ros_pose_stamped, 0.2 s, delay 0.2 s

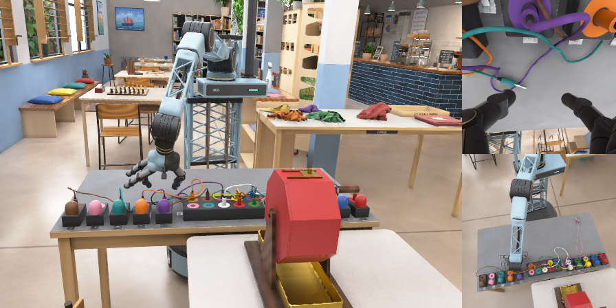R 693 -401 74, -43 -2 -90, -15 -98 9, 74, tips 0 -50 176, 30 124 157, 0 47 178, -30 124 157. Base. Camera 1984 -549 614, -91 29 -31, 30 95 4
pose: {position: {x: 0.6929, y: -0.4014, z: 0.0743}, orientation: {x: 0.972, y: -0.082, z: -0.219, w: 0.028}}
gripper: {position: 0.0737}
thumb: {thumb_x: 0.0000, thumb_y: -0.0498, thumb_z: 0.1762}
index: {index_x: 0.0303, index_y: 0.1244, index_z: 0.1570}
middle: {middle_x: 0.0000, middle_y: 0.0473, middle_z: 0.1782}
ring: {ring_x: -0.0303, ring_y: 0.1244, ring_z: 0.1570}
base: {forward: 0.0000, left: 0.0000, turn_left: 0.000}

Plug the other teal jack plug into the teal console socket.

pose: {position: {x: 0.6924, y: -0.4009, z: 0.0460}, orientation: {x: 0.972, y: -0.082, z: -0.219, w: 0.028}}
gripper: {position: 0.0735}
thumb: {thumb_x: 0.0000, thumb_y: -0.0499, thumb_z: 0.1761}
index: {index_x: 0.0303, index_y: 0.1247, index_z: 0.1567}
middle: {middle_x: 0.0000, middle_y: 0.0465, middle_z: 0.1779}
ring: {ring_x: -0.0303, ring_y: 0.1247, ring_z: 0.1568}
base: {forward: 0.0001, left: 0.0000, turn_left: 0.000}
